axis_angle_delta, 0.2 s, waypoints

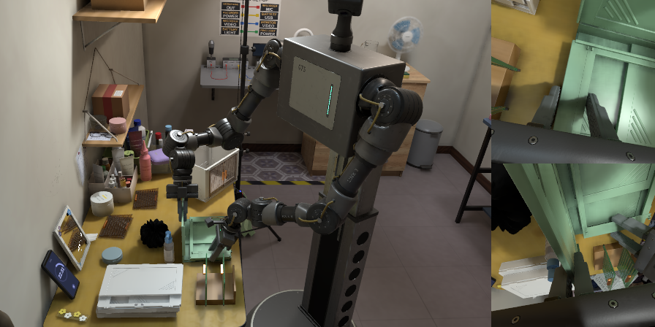R 477 -210 141, 20 43 -88, -91 43 0, 5. L 411 -106 30, 40 -19 -90, -42 -91 0, 38. Base. Camera 993 959 1091, -48 -73 -49, -85 52 5

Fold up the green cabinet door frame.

right position: 0.0 0.0 0.0; rotation: -0.82 0.58 -0.01 0.3; gripper: 0.0
left position: 0.0 0.0 0.0; gripper: 3.2
base: 0.0 0.0 0.0
